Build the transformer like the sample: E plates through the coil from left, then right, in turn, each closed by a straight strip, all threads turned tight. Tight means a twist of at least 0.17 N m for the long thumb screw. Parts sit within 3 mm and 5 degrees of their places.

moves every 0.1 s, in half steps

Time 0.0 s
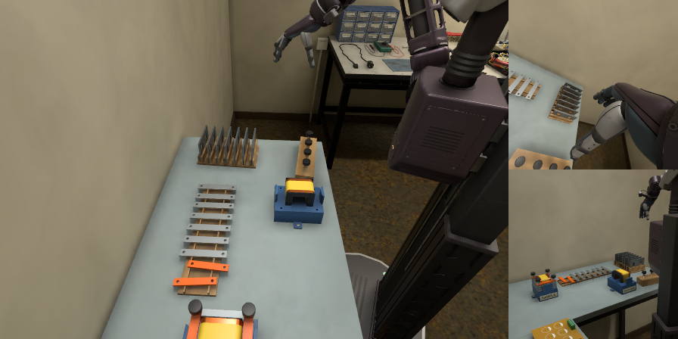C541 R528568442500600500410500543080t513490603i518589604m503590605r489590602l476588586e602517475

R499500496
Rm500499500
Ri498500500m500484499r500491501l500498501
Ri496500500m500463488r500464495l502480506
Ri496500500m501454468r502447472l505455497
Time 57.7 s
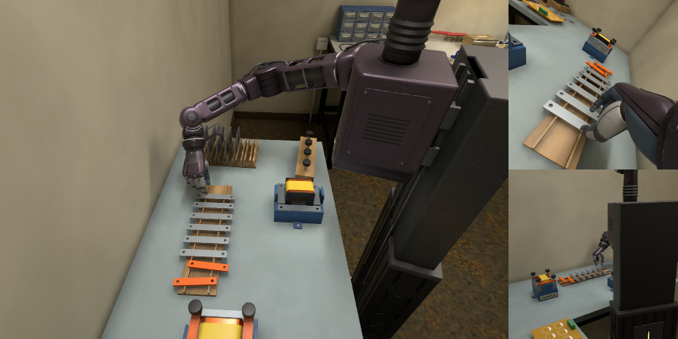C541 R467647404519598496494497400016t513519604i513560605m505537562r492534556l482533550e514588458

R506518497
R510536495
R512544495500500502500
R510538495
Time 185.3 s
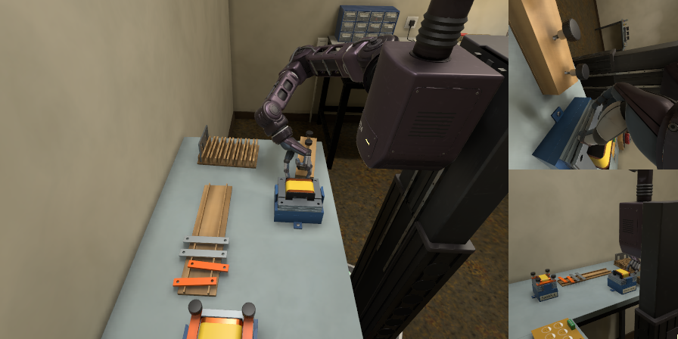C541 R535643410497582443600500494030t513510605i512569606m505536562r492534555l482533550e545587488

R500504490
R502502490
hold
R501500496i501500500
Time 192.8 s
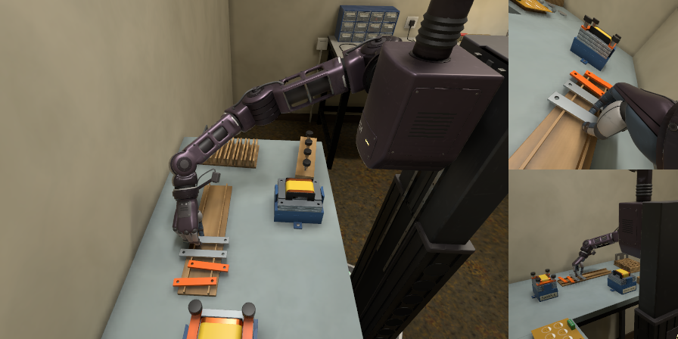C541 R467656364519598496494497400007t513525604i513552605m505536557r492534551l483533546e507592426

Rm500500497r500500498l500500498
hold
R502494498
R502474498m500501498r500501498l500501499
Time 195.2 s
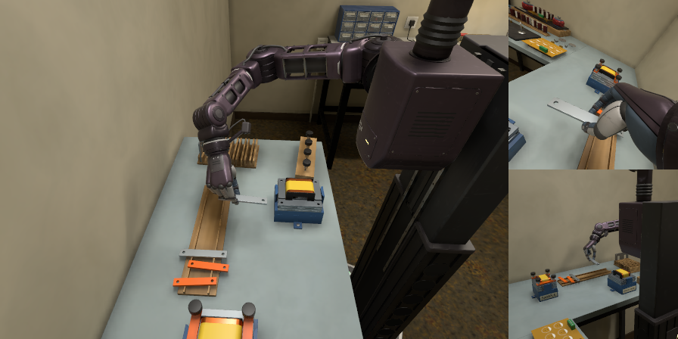C541 R493627374533594495494497400007t513525604i513552605m506537553r491535547l482535543e509576455

R601514536500500482500e533506559
R597520535500500482500
R586528531499500484500
R562540524
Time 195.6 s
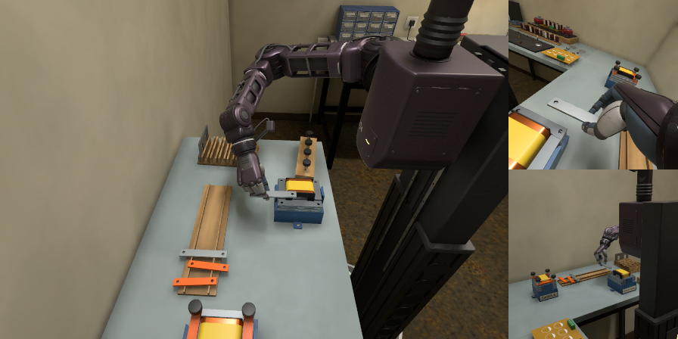C541 R512631381543590494493497400007t513525604i513552605m506537553r491535547l482535543e516578466

R536546515501498494500
R515532507
hold
R502502498500500500500
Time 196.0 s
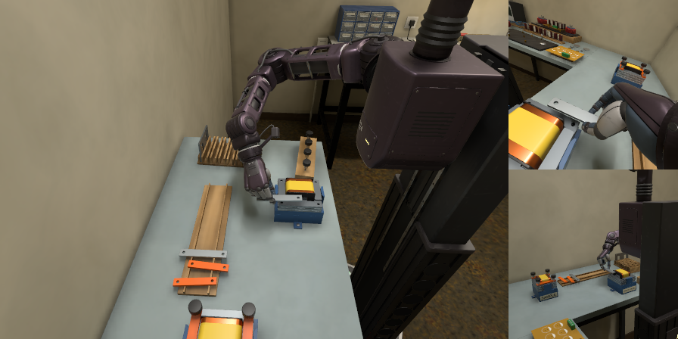C541 R514637383544589495494497400007t513525604i513552605m506537553r491535547l482535543e518582467

R502500498
hold
R500498498
hold
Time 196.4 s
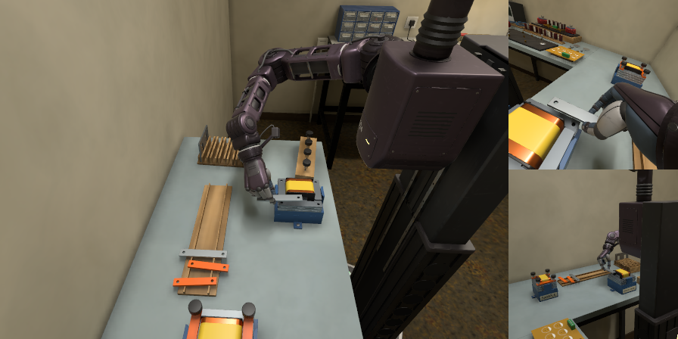C541 R515637383545589495494497400007t513525604i513552605m506537553r491535547l482535543e519582468

hold
hold
R504510503500500502500
R507522505
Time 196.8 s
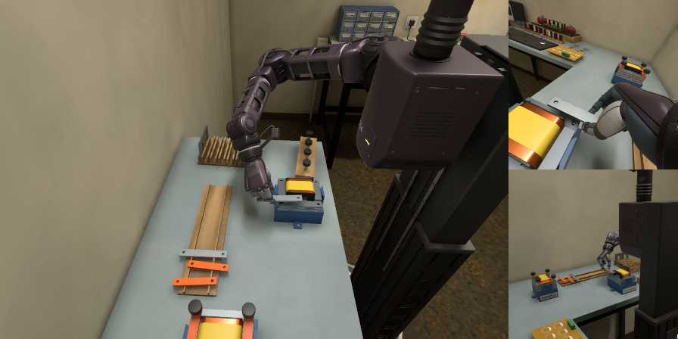C541 R515638383544590495494497400007t513525604i513552605m506537553r491535547l482535543e519582468

R507528507
R505524505t501511497i502489496r500501500
R502516500t500504499i500496499
Rt500499500i500501500r500499500
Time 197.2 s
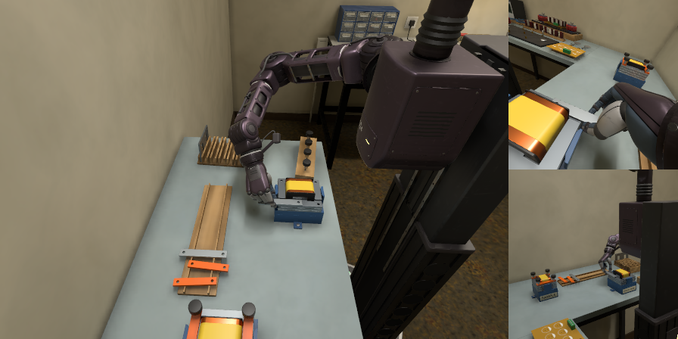C541 R515642385544590495494497400008t513524604i513553605m506537553r491536547l482535543e520585468

Rt500497500i500503500r500499500
Rt500495500i500505500
hold
Rt500498500i500503500m500499503r500500502l500500501
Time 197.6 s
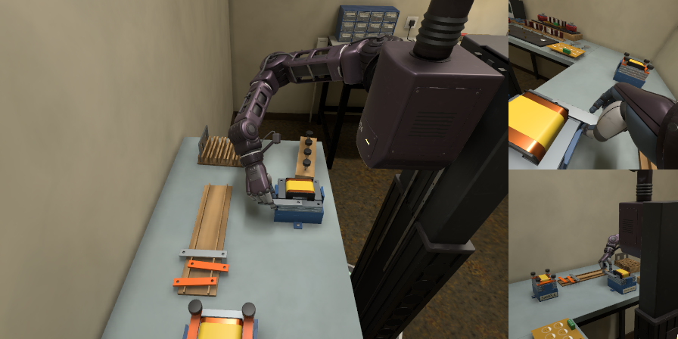C541 R515642384544590495494497400014t513521604i513558605m506537553r491535547l482535543e520585468

hold
Rt500498500
Rl500500501
hold
Rt500497501
R502498498l501499500
R502488498
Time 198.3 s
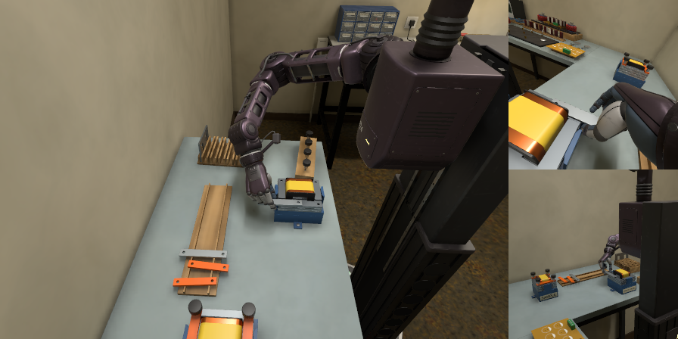C541 R515642384544590495494497400014t512521604i513559605m506536556r491535549l481534545e520585468

R498476498t501497500
R479474494500500502500
R459480490m500500501r500500501l500500501e483486484
R436490483t500501500m500500503r500500502l500500502e474490468
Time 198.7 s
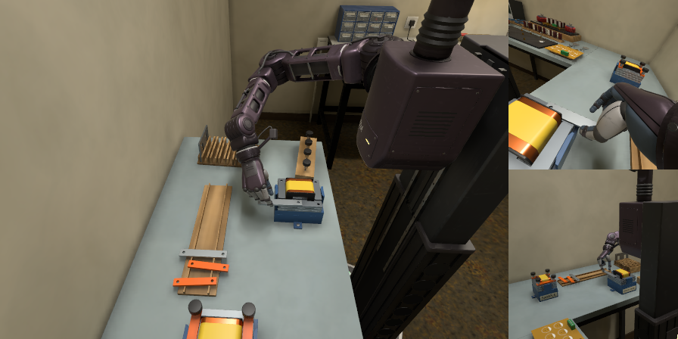C541 R513638384543590494494497400017t513518604i513559605m506536556r491535549l482534545e518583467

R427498480m500500505l500500503e472500458
R441510480m500500505r500500502
R463520489m500500502
R493522495m500500502r500500502l500500501
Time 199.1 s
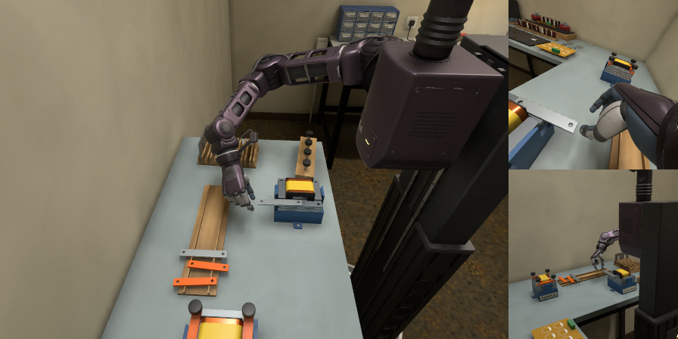C541 R500639381543590494494497400015t513520604i513559605m506536561r491535552l482534548e514584460

R513518496l500500501
R536510495r500500502l500500501
R548504495
R554500494l501500501
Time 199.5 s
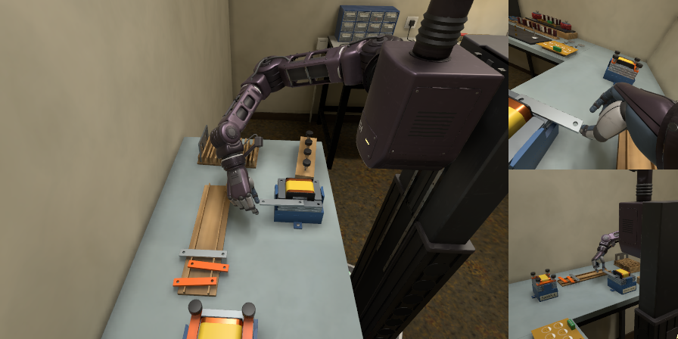C541 R505642380543590494494497400015t513520604i513559605m506536562r492535554l481534549e516586461

R554500496r500499501
R550500495
R542500496l500499501e504492511
R529500496
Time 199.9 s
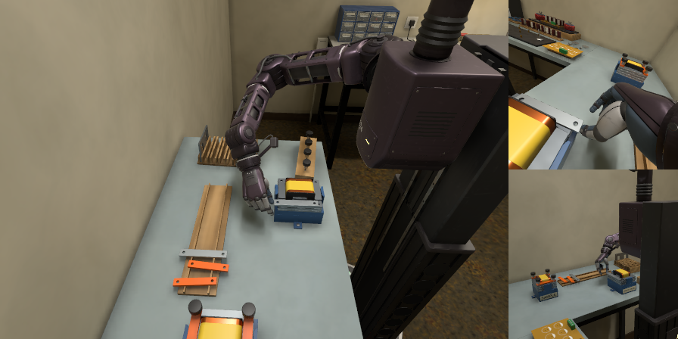C541 R514642380543590494494497400015t513520604i513559605m506536562r492534555l482533550e517585464

R517498497
R509498498
R502498498
R488488498
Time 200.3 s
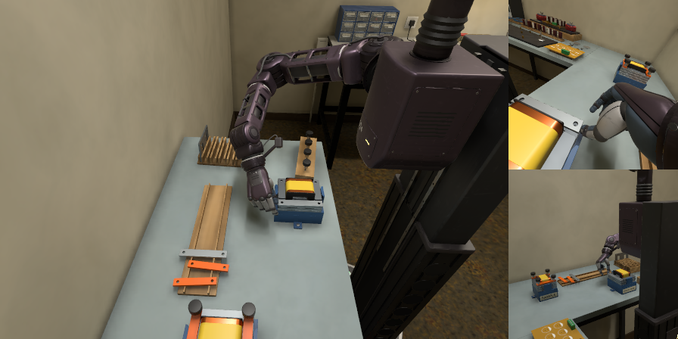C541 R516642380543590494494497400015t513520604i513559605m506536562r492534555l482533550e517584465

R474474497
R471456492
R478442488
R489444486
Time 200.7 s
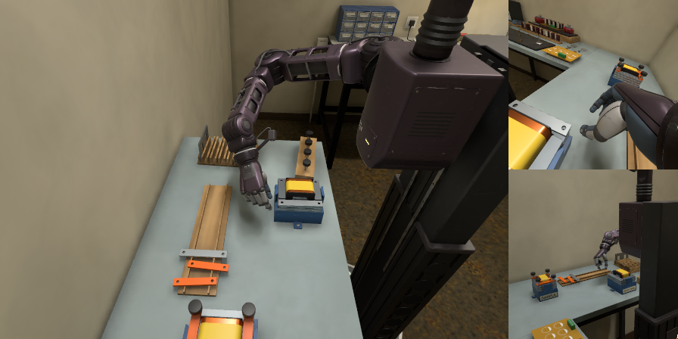C541 R511634379543590494494497400015t513520604i513559605m506536562r492534555l482533550e516581464

R496456487
R500474492
hold
hold
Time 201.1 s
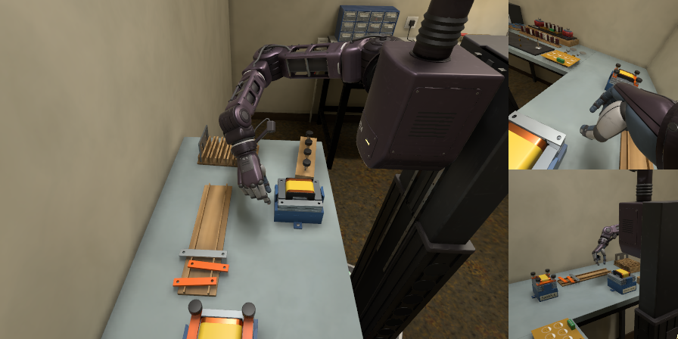C541 R511628377543590494494497400015t513520604i513559605m506536562r492534555l482533550e514578463

hold
hold
R486510508507508505500t500494500i500506500
R470522519514514513500t500490500i500510500
R448536535520524522500e503472515
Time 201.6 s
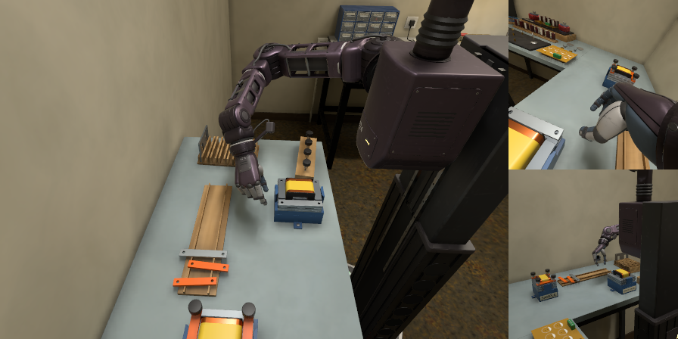C541 R508630379540592496490501401023t513515604i513565605m506536562r492534555l482533550e514577464

R434542548523530529500
R422540556524534533500
R419534560524534535500t500499500
R419526562521532537500
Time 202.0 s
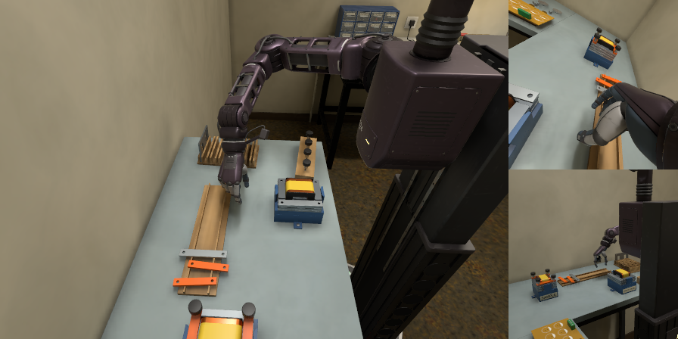C541 R492639390520598505467511406030t513510604i513569605m506536562r492534555l482533550e516572467

R418520565519532538500
R420512566517532540500
R421504570514532542500
R421494570512528545500
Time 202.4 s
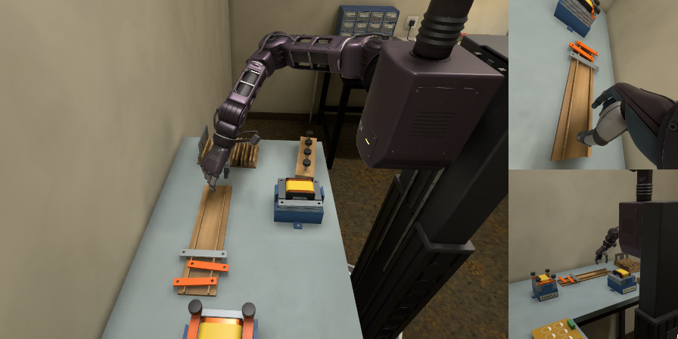C541 R475642404496599514445510417030t513509604i513569605m506536562r492534555l482533550e519572472

R423486571509526547500
R425478573509524549500
R429470574507522550500
R433460572504516554500
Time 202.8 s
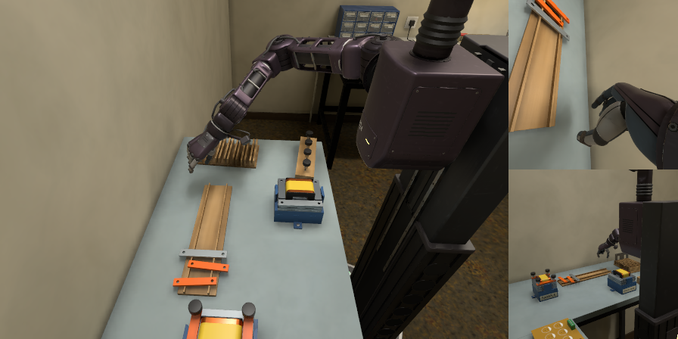C541 R459638419468592522431494428030t513509604i513569605m506536562r492534555l482533550e526576478

R440452570503510556500e544522533
R448440569503502560500e550524534
R460434568502494564500e560528536
R481436564504480562500e574532539
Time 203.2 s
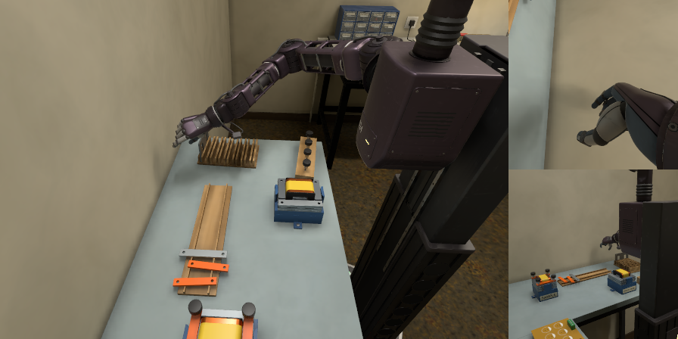C541 R447626433436573524437468429030t513509604i513569605m506536562r492534555l482533550e535581484

R505446556510466555500e583536536
R533472549519456538500
R553500543526454523500
R565526545533458508500
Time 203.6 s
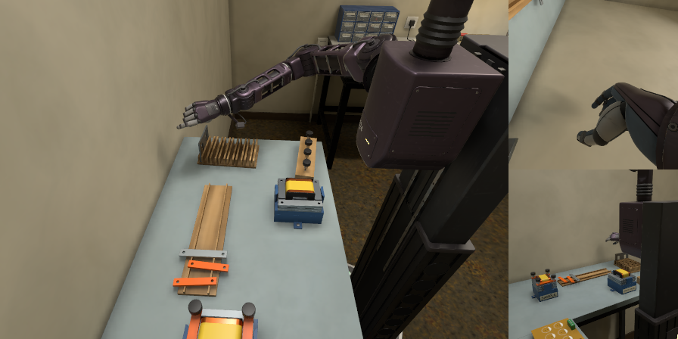C541 R451619443414550510468462413030t513509604i513569605m506536562r492534555l482533550e551587491

R571546553537464497500
R570556559539472489500
R565560562538478485500
R554552557532486484500
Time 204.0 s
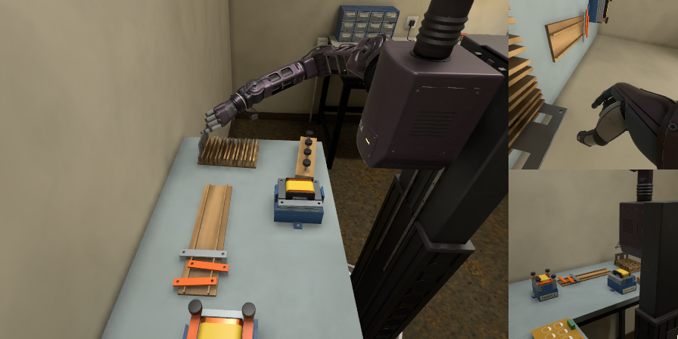C541 R465629454415553505486487402030t513509604i513569605m506536562r492534555l482533550e564587494

R542540547525492487500
R521536530516498493500
R497538514509500498500
R481540502502500498500
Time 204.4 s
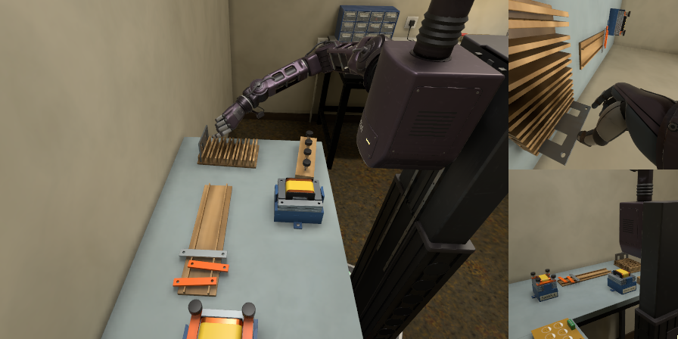C541 R470638462418557509489500401030t513509604i513569605m506536562r492534555l482533550e566586495

R478540500
R484530499
hold
hold
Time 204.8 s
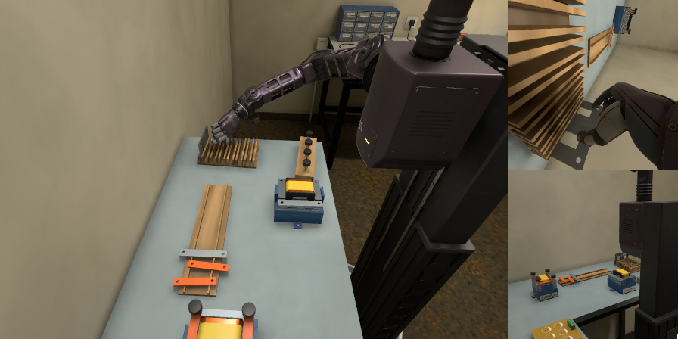C541 R466644462419557508490500401030t513509604i513569605m506536562r492534555l482533550e563591493

hold
hold
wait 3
R498502498
R482512499
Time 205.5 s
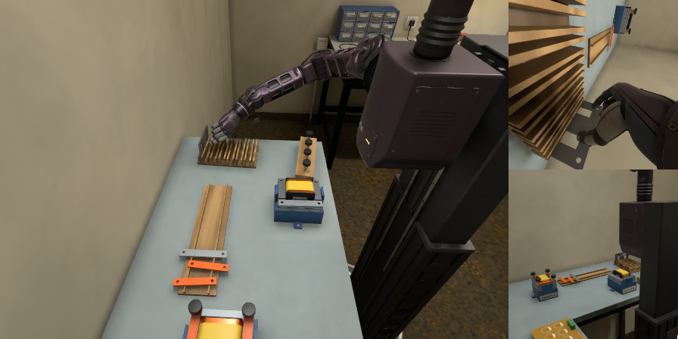C541 R467644462419557509490500401030t513509604i513569605m506536562r492534555l482533550e563591493

R467522502
R459526502
R465524501
R480514500
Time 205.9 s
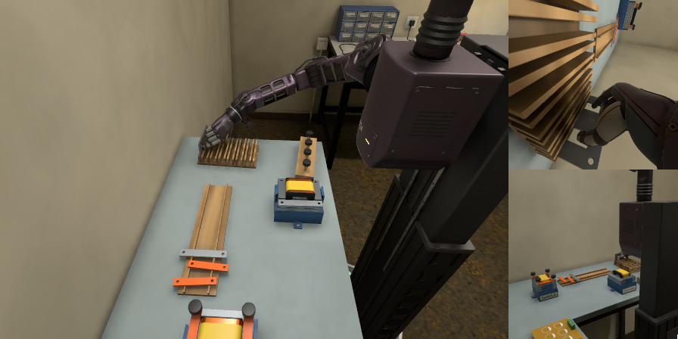C541 R460649463419557508490500401030t513509604i513569605m506536562r492534555l482533550e557597488

hold
hold
hold
hold
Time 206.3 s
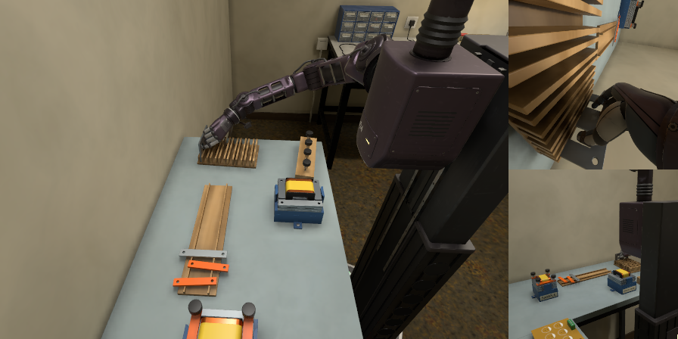C541 R459649463419557509490500401030t513509604i513569605m506536562r492534555l482533550e556598488

Rt500505500i500495500
R500498498500500498500
Rt500505500i500495500
Rt500504500i500495500
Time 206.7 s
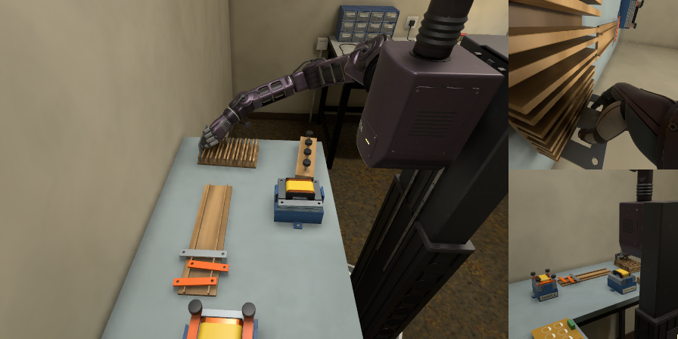C541 R459649463419558509490500401024t513514605i513564606m506536562r492534555l482533550e556597488

Rt499500500i500499500
Rt500506499i500494499m500500499l500500499
Rt501512498i501488498m500500498r500500498l501500498
R500496498t501515497i502485497m500500497
R500478498m500500497r500500497l501500498
R500456498t501516497i502484497m500500497l501500498
R500428498m500500497r500500498
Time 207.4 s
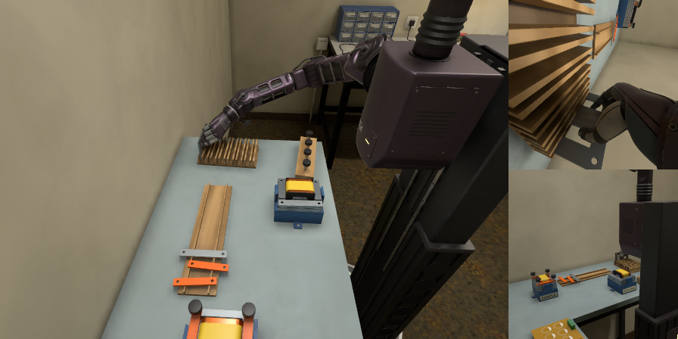C541 R458646463419558509489500401021t514515604i513563605m506536558r492534552l483533547e556595489

R503412496r500500498l500500498
R503398496t500516497m500500497r500500498l500500498
R502394498
R500408498m500500498r500500498l500501498
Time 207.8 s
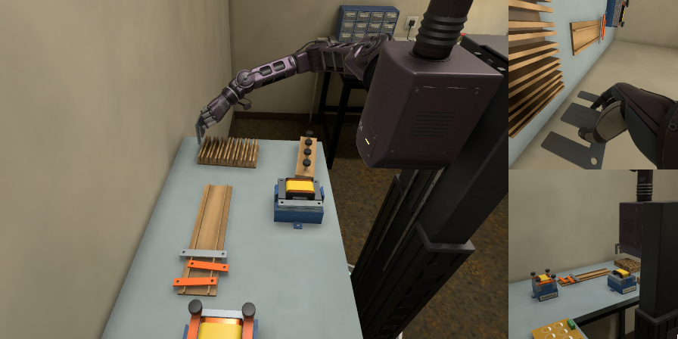C541 R459630463419558509489500401022t514515604i513562606m506536555r492533550l482533545e558583494

R500430498
R501458496
Rm500501499r500501499l500501499
hold
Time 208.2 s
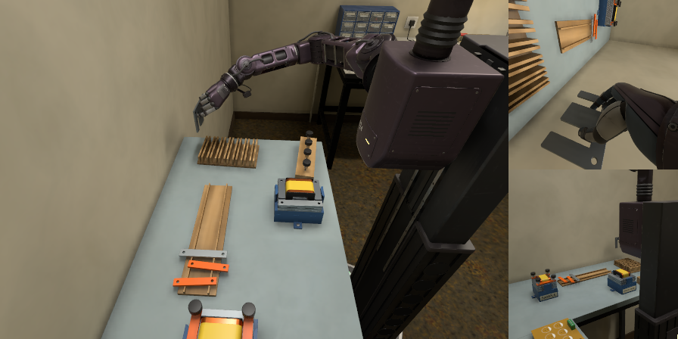C541 R459618463419558509489500401022t514515604i513562606m506537554r492534549l482534544e558578496

hold
hold
Ri501484496r500501499l500501499
R501496496
